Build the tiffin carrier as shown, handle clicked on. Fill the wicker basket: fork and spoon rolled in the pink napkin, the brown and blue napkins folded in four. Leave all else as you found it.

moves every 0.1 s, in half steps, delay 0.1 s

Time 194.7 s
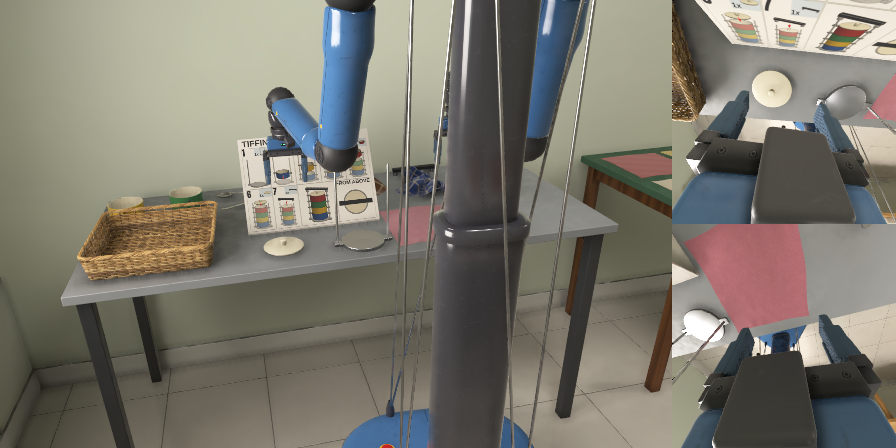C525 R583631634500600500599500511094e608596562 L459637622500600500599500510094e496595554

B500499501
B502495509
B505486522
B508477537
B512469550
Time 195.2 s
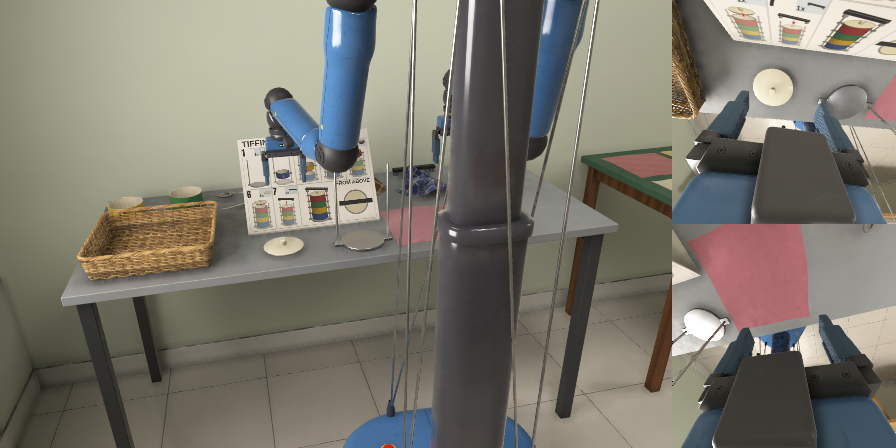C525 R581630635500600500599500514094e609596565 L458637620500600500599500513094e498595553

B515463560
B516459566
B517457570
B518457571
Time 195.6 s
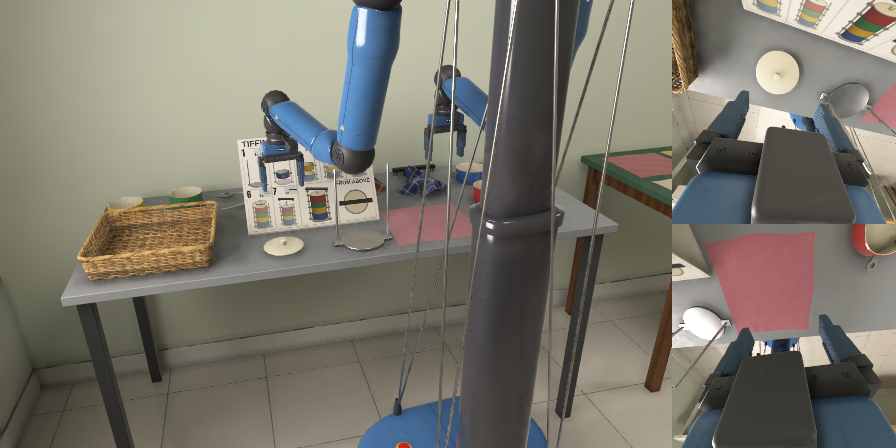C525 R576631645500600500595500531094e615596580 L457637609500600500595500530094e508595549

B517458570
B515462564
B513468555
B510474543
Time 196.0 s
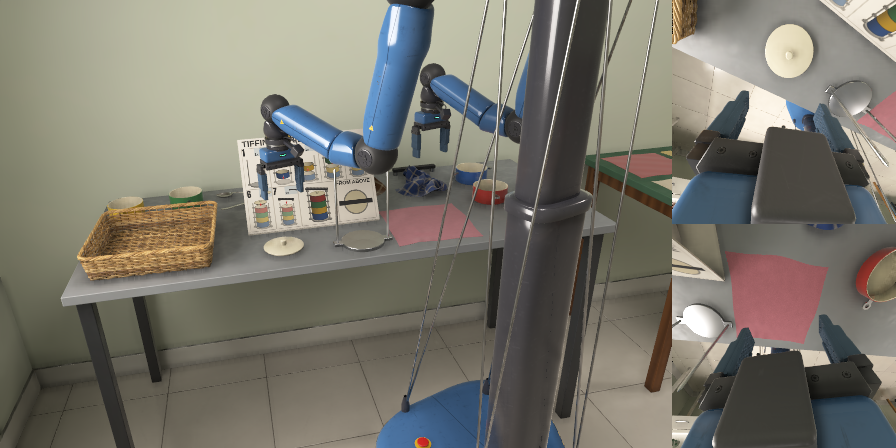C525 R567631655500600500587500550094e619596600 L458637595500600500587500549094e520595547

B507482529
B503491515
hold
hold
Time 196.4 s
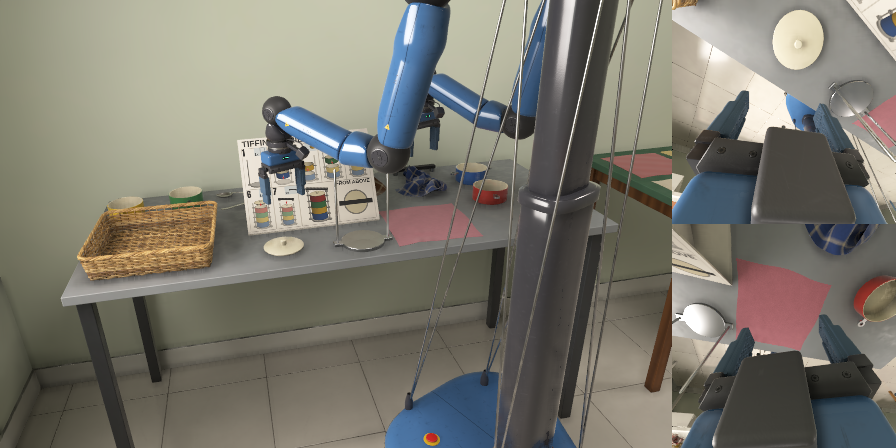C525 R562631660500600500581500558094e619596609 L460637589500600500582500558094e526595547

hold
hold
hold
hold
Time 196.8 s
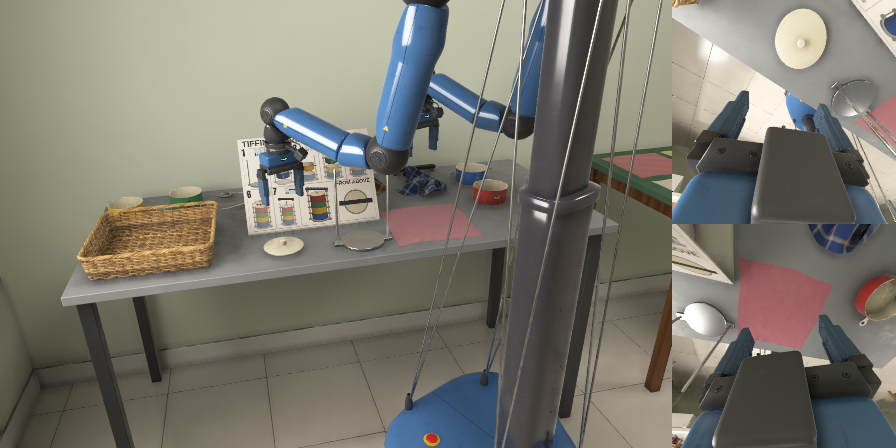C525 R561630659500600500581500558094e619596609 L459637588500600500582500558094e525595547

hold
hold
hold
E497500
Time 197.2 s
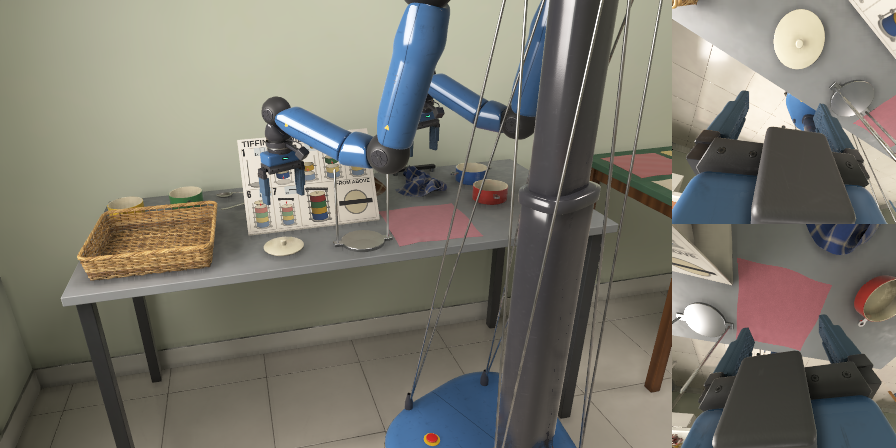C525 R561631659500600500581500558094e619596609 L459637589500600500582500558094e525595547

E479500
E448500
E416500
E394500
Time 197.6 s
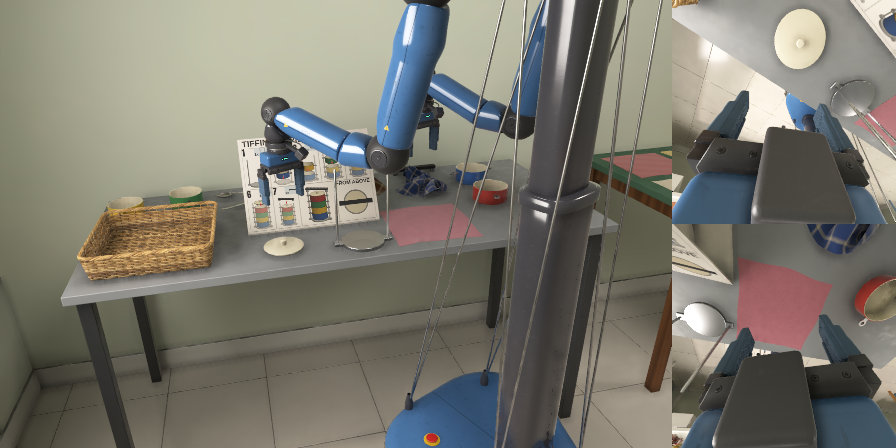C525 R561631659500600500581500558094e619596609 L459637588500600500582500558094e525595547

E391500
E407500
E440500
hold
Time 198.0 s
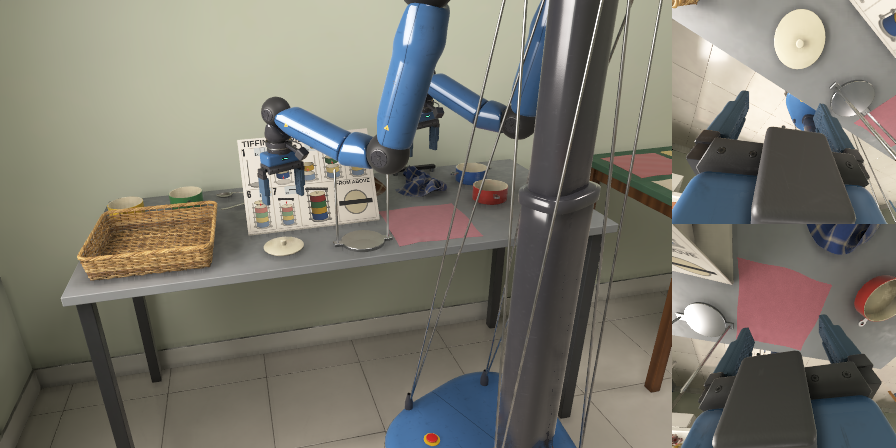C525 R561631659500600500581500558094e619596609 L459637588500600500582500558094e525595547

hold
hold
hold
hold
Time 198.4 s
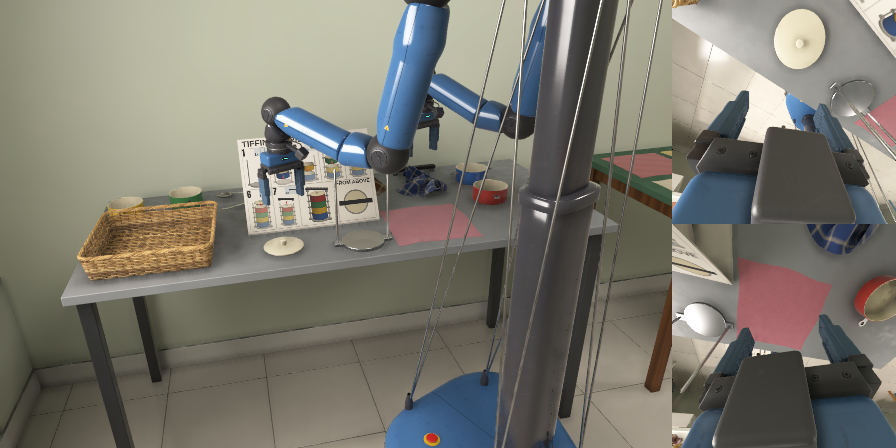C525 R561631659500600500581500558094e619596609 L459637588500600500582500558094e525595547

hold
R511502507500494500460
R522506517500488500460
R535508528500482500460
R542510535500476500460
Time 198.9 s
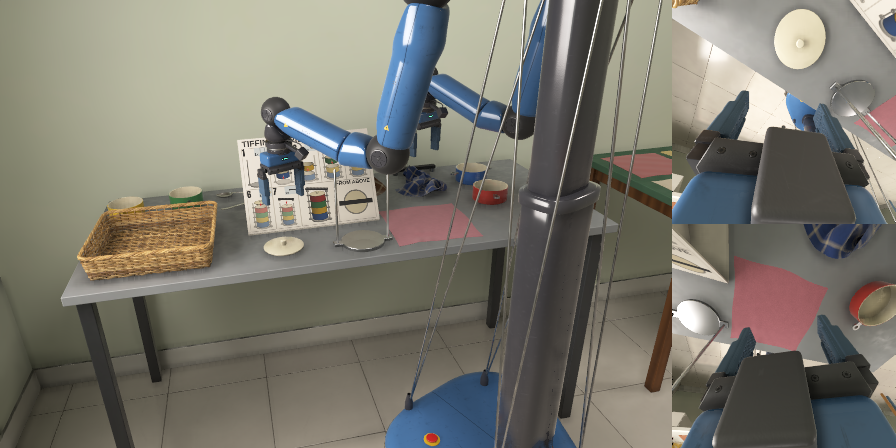C525 R564631661500600500579500562091e620596609 L459637588500600500582500558094e525595547

R550512538500474500469
R554512541500472500500
R553512543500470500500
R553514543500470500500
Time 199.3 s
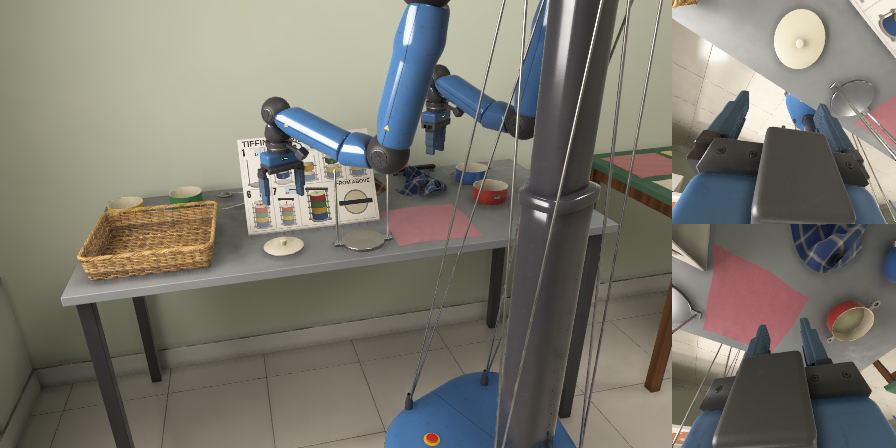C525 R575634670499600500563501578045e622596609 L459637588500600500582500558094e525595547

R553514543502470498500
R553512543502472498500
R553512543500472500500
R553514543500470500500
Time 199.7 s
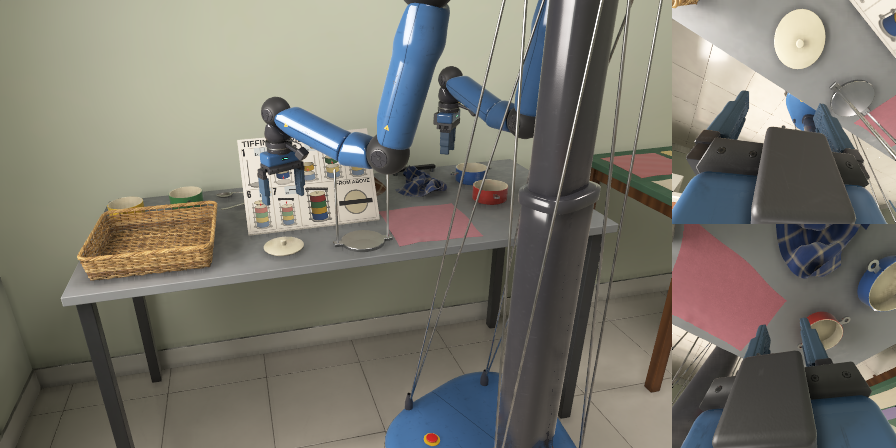C525 R586637679500600500547500588045e624596611 L459637588500600500582500558094e525595547

R553514543502470498500
R551514542502470498500
R549516542500470500500
R547518542500472500500
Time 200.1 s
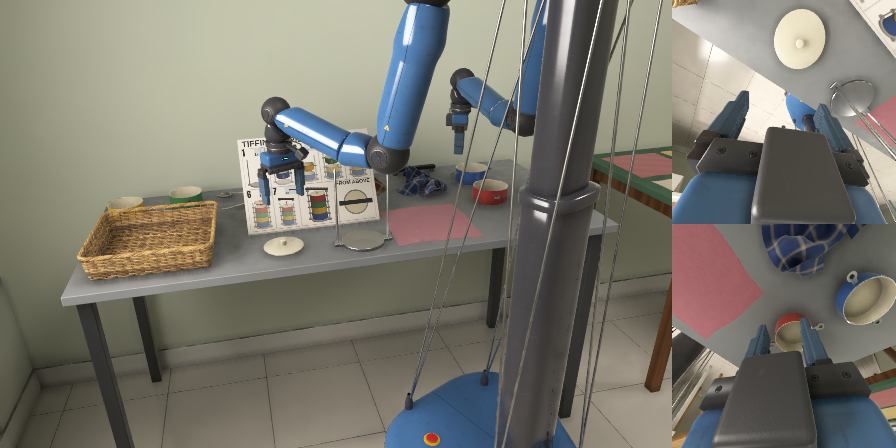C525 R599641689500600500523500597045e625595615 L459637588500600500582500558094e525595547

R547522544500472500500
R549528546500472498500
R548532552502472498500
R550538556502472500500
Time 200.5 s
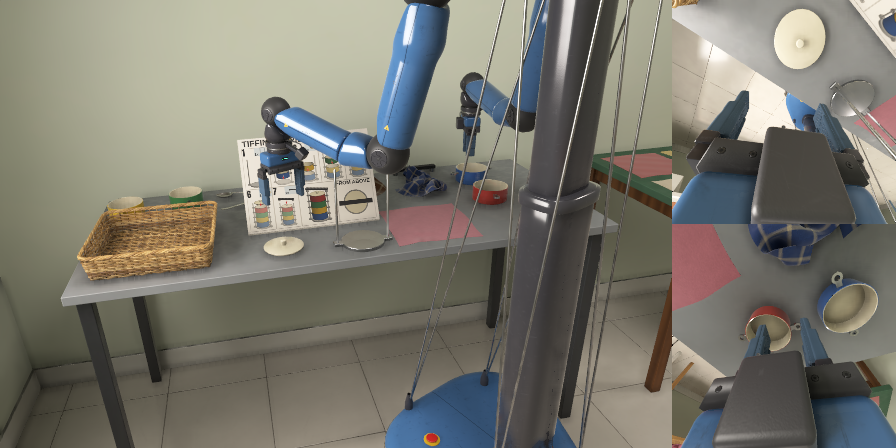C525 R609646699500600500501500600045e626594621 L459637588500600500582500558094e525595547

R548542558500472500500
R544542556500474500500
R539538549502476500500
R533534542502478500500
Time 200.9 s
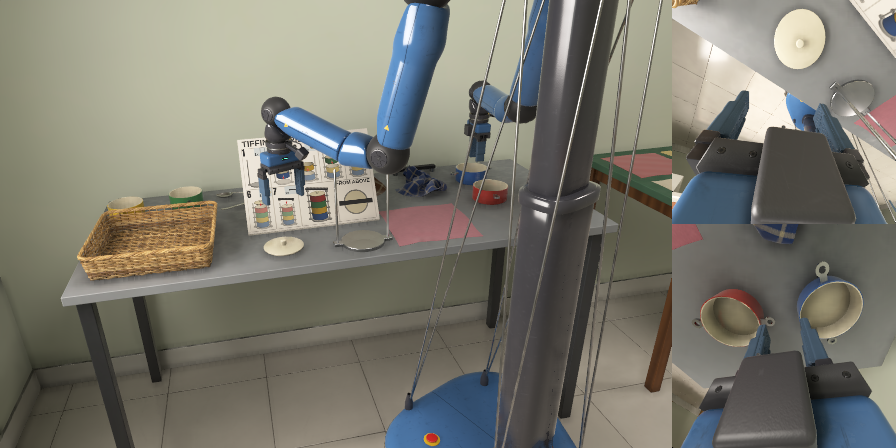C525 R620656712500600499481501598045e628591631 L459637588500600500582500558094e525595547

R524526533502484500500
R518516522502490498500
R509508511
R502502504500498500500
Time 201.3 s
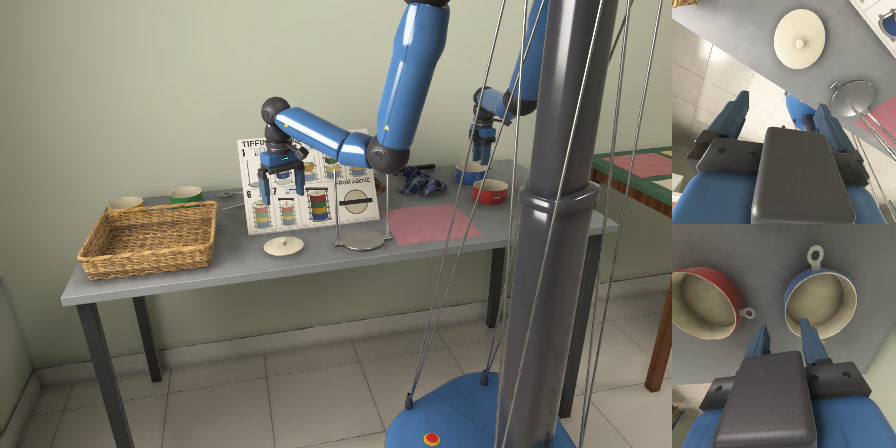C525 R624661718500600500470500595045e629587639 L459637588500600500582500558094e525595547

hold
R500498498
hold
hold
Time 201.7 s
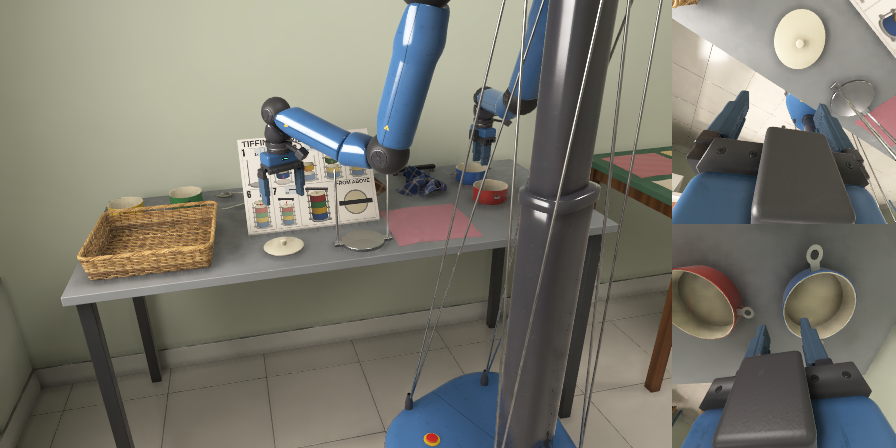C525 R624661718500600500470500595045e629587640 L459637588500600500582500558094e525595547

R500508500
R500516500
R500524500500498500500
R502532500500496500500
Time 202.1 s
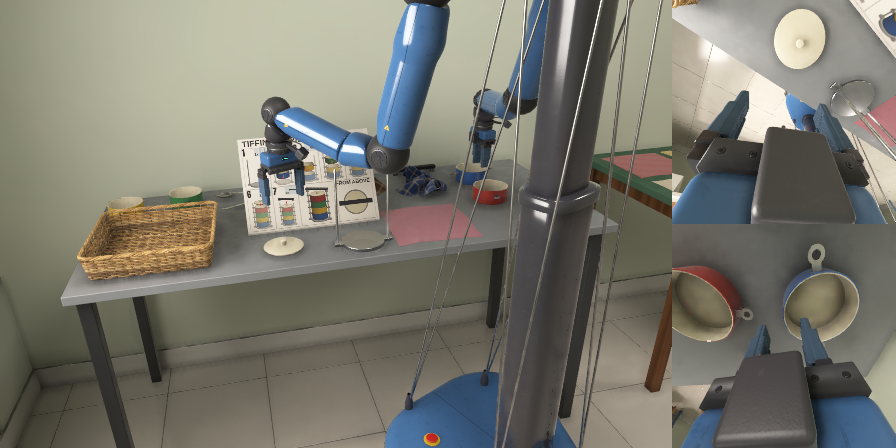C525 R624663718500600500470500595045e629587640 L459637588500600500582500558094e525595547

R502536500500496500500
R500538498
R500538498
R500534500
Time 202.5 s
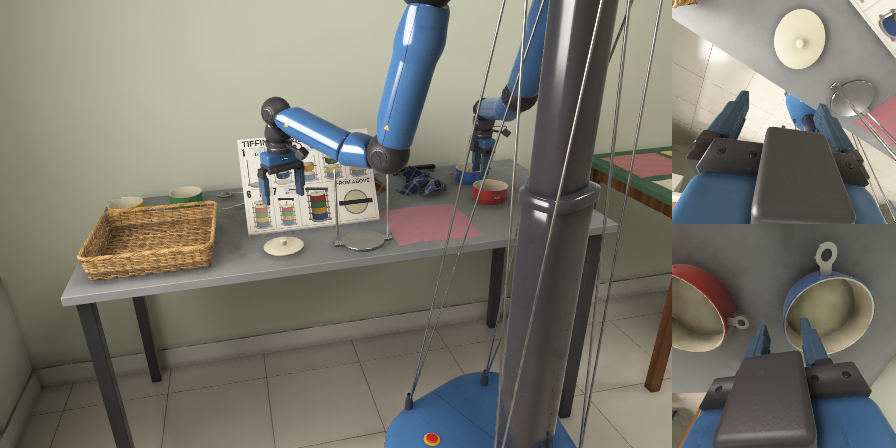C525 R625672718500600499468501595045e629585643 L459637588500600500582500558094e525595547

R500524500
R500516500
hold
R500500500
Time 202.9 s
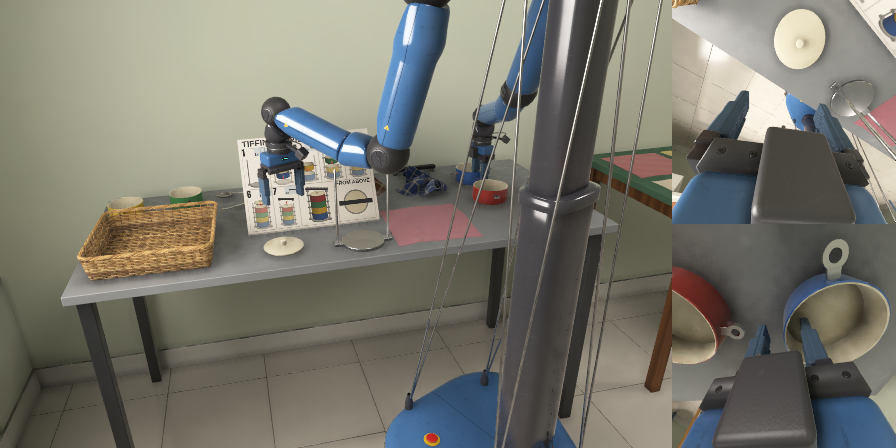C525 R625677718500600500468500595045e629583646 L459637588500600500582500558094e525595547

R500500498
R500500498500500500460
R500500500500500500460
R500500500500500500460
hold
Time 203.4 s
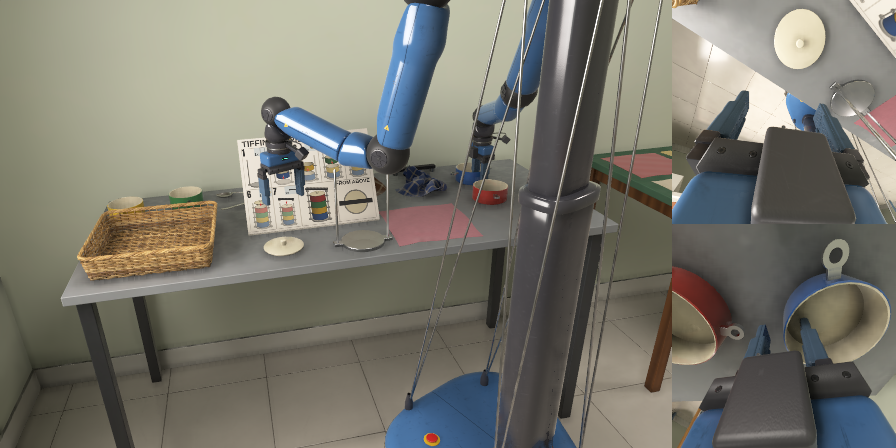C525 R625677718500600500468500595044e629583646 L459637588500600500582500558094e525595547

R500500500500500500470
hold
hold
hold
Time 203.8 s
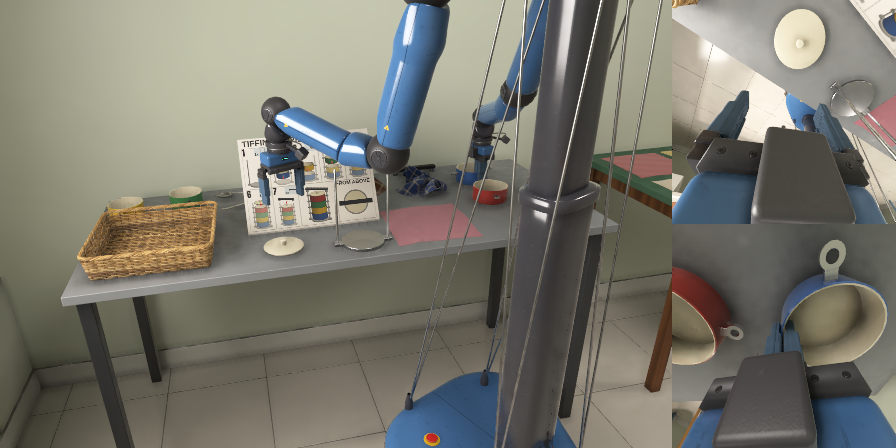C525 R625677718500600500468500595007e629583646 L459637588500600500582500558094e525595547

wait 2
R500482498 L494496497500500500460
R498464498 L489492495500500500460
R496444498 L483490492500500500460
R495428493 L477488489
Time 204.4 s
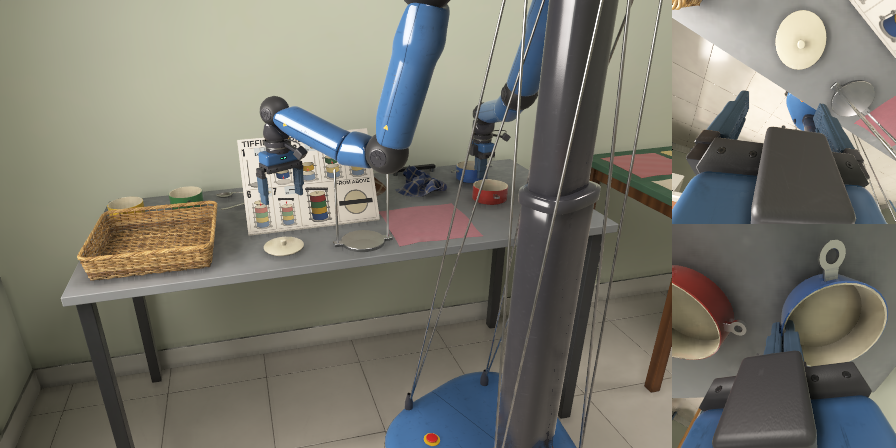C525 R625673718500600500468500595007e629585644 L458636588500600500582500558094e525594547

R489420487 L473484489500500500460
R482422478 L473484489500500500473
R470434462 L471484489
R460448449500502500500 L473484489
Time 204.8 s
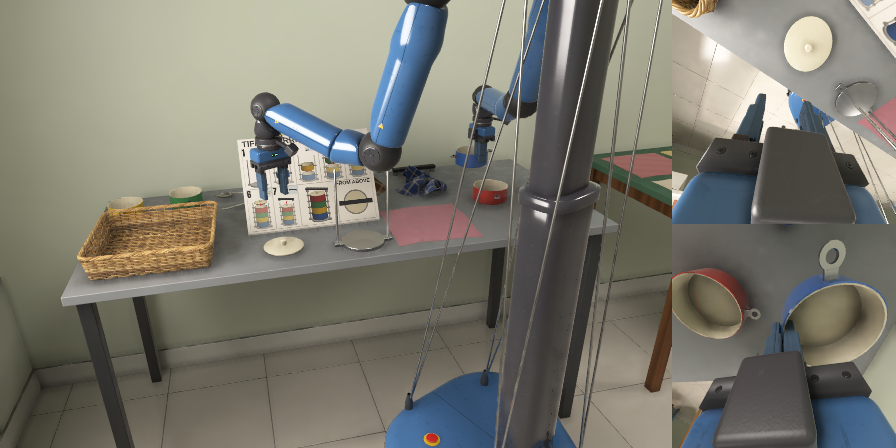C525 R622657715500600500468500595007e629589636 L453633586500600500582500558045e520593548

R453464438500504500500 L471482489
R449476434500504500500 L471484487
R446482431500504500500 L471484487
R446484431500504500500 L473482489
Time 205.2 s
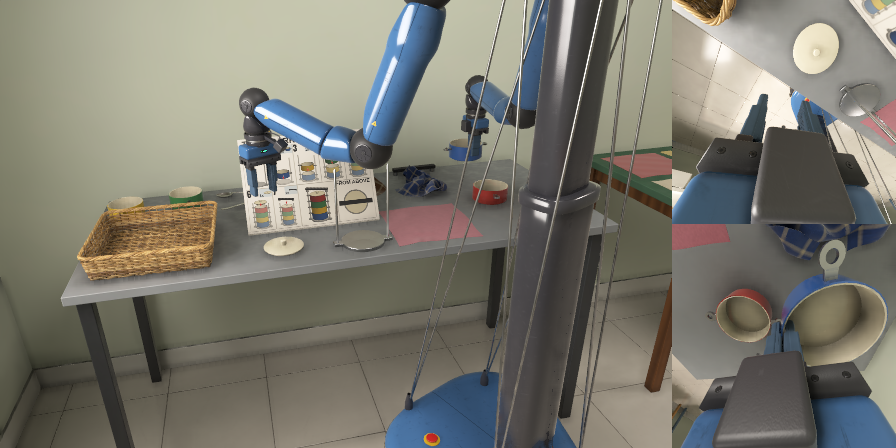C525 R612648702501600500470500595007e627593624 L446630583500600500582500558045e515592549

R448484431500504500500 L473484489
R450484432500504502500 L473484489
R448484431500504502500 L473484489
R448484431500504500500 L471482489
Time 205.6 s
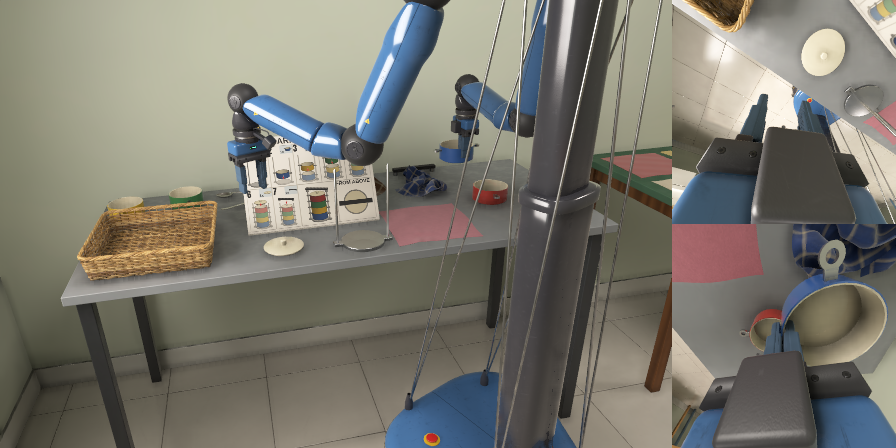C525 R601645687501600501473500596007e627596612 L440626581500600500582500558045e510590550

R447484433500504500500 L471484487
R447484433500504500500 L471482489
R448482431500504502500 L473484489
R448482431500504502500 L473484489
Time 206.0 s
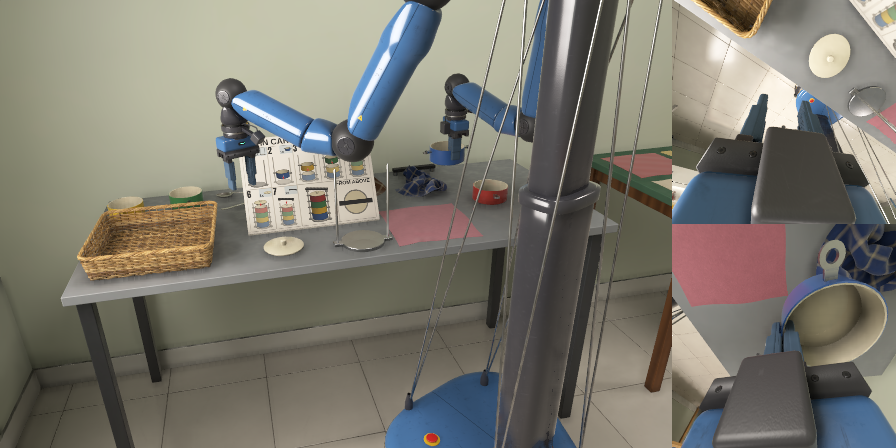C525 R589641672501600501476500597007e628597604 L434623578500600500582500558045e505587551

R448484431500504500500 L475486489
R445484433500504500500 L479486491
R445484435498506502500 L485490494
R443484437 L489492495
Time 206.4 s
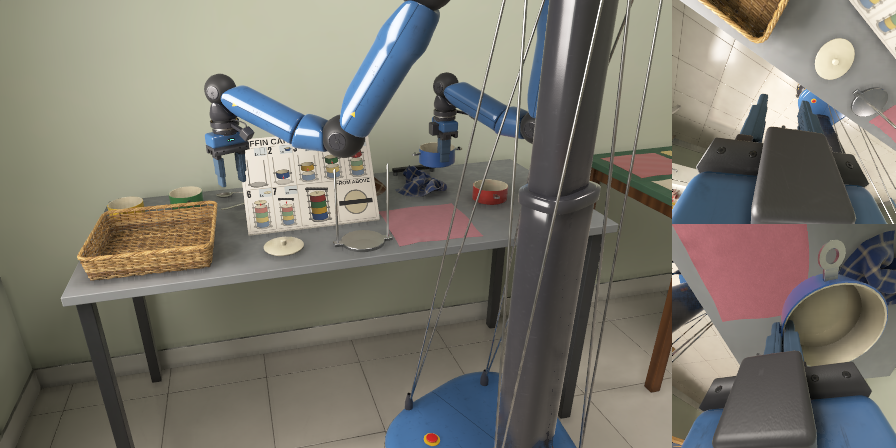C525 R578638657501600501479499598007e630597600 L428620576500600500582500558045e500585551

R439484440500502500500
R434484442
R432486446
R429486449
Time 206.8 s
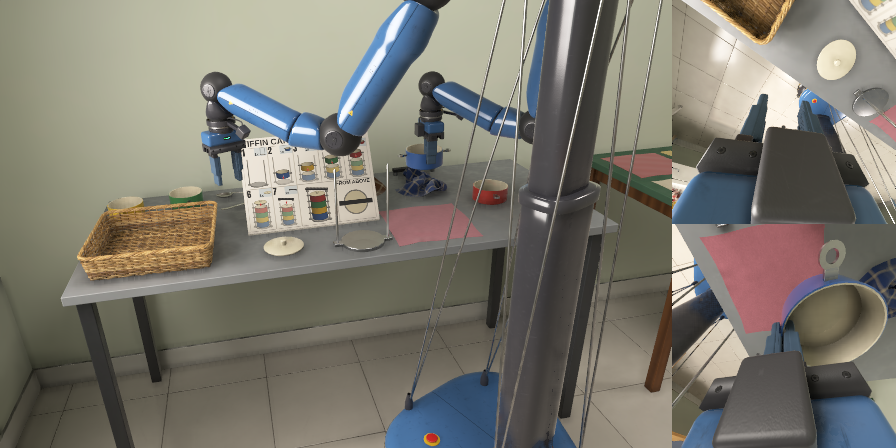C525 R565634644501600501481500598007e628597600 L427619576500600500582500558045e499584551

R427486451
R425486455
R422484459
R422482465
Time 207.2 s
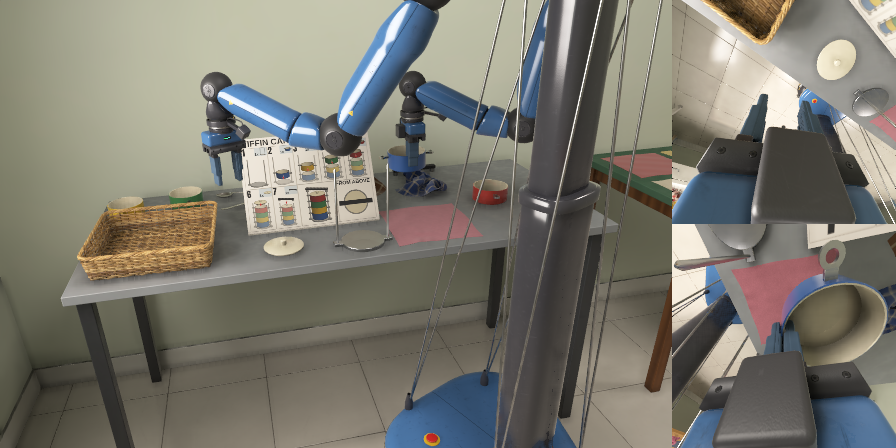C525 R551632634501600500481500598007e619596603 L427619576500600500582500558045e499584551

R419482468
R418480474
R418478478
R420478482
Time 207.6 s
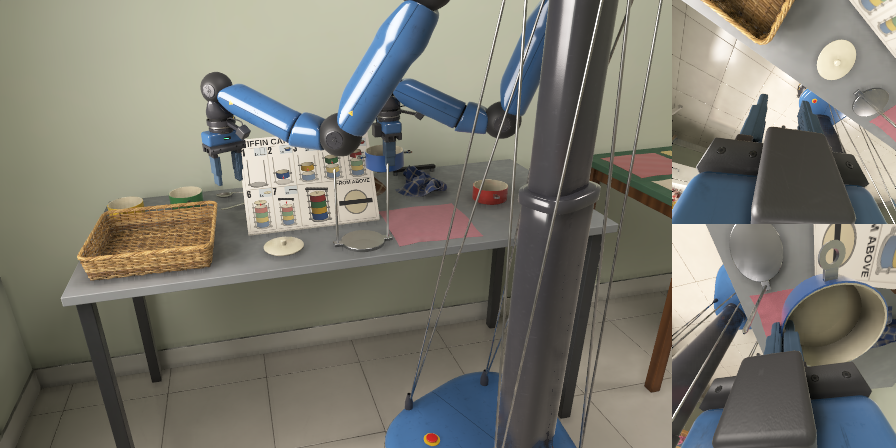C525 R533629626501600500481500598007e604593605 L427619576500600500582500558045e499584551

R425480487
R435482488
R453486490
R468490494
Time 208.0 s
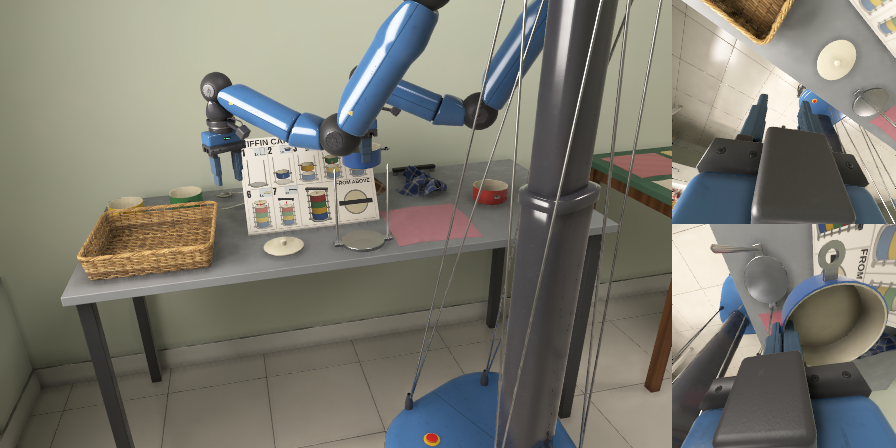C525 R515624623501600500481500598007e590586606 L427619576500600500582500558045e499584551

R484494498
R496496500
hold
hold
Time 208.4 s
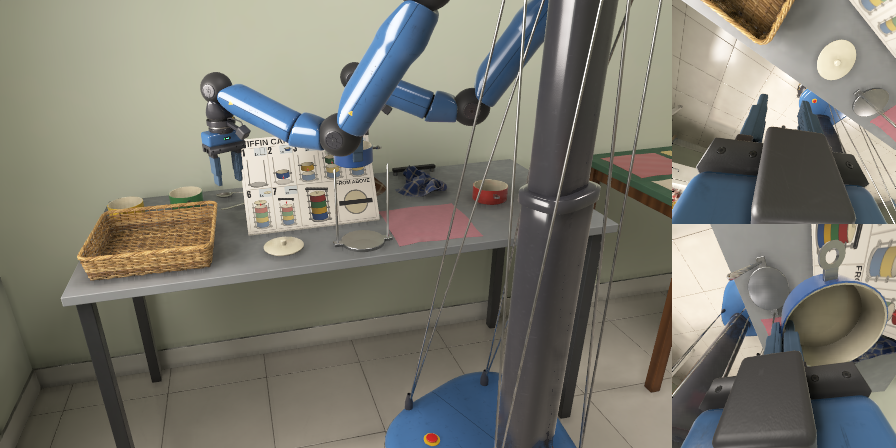C525 R510623622501600500481500598007e586584607 L427619576500600500582500558045e499584551

hold
hold
R501500492
R504500482
R507500473
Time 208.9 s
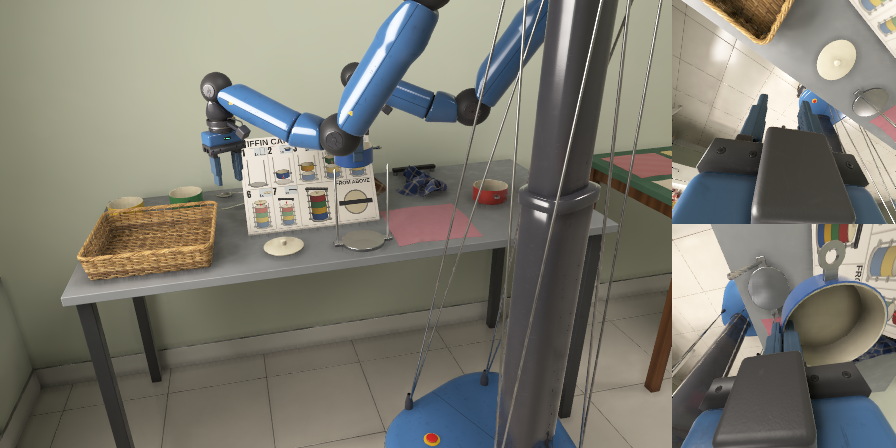C525 R510623621501600500481500598007e586584606 L427619576500600500582500558045e499584551

R508502467502502502500
R507502461
R507502459
R509502459
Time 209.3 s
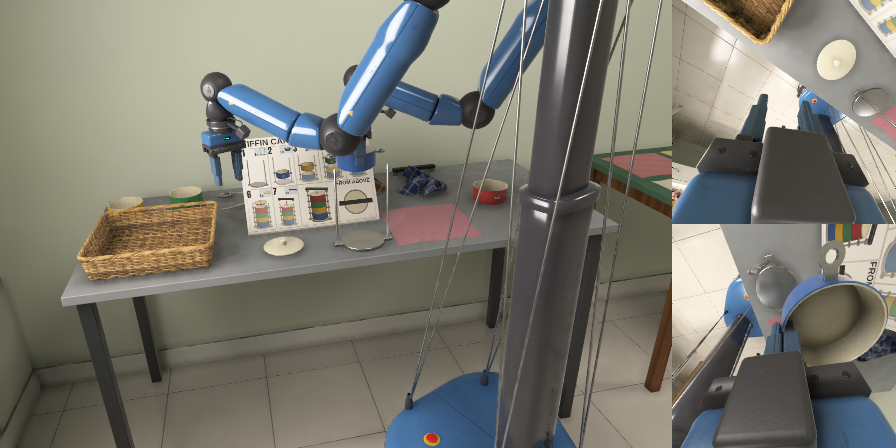C525 R512624614500600501482499598007e588586603 L427619576500600500582500558045e499584551

R509504459
R507504459
R507502459
R508502463500500502500
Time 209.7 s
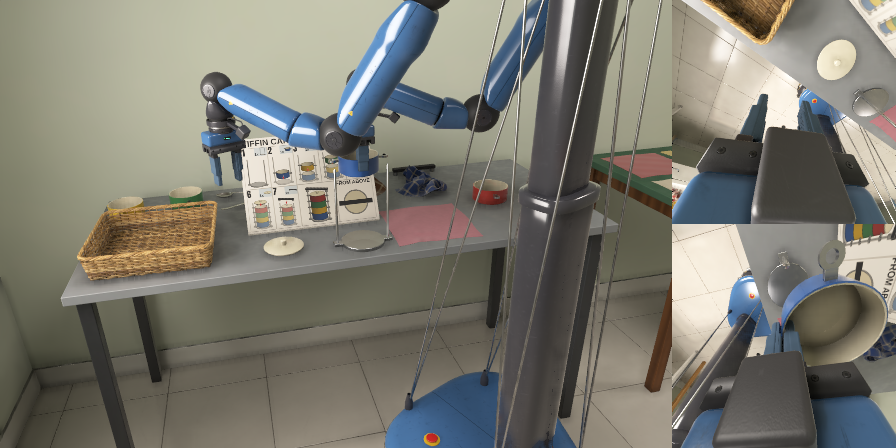C525 R513625605500600501482499598007e590587600 L427619576500600500582500558045e499584551

R508502467
R505500476
R504500484
R503500492
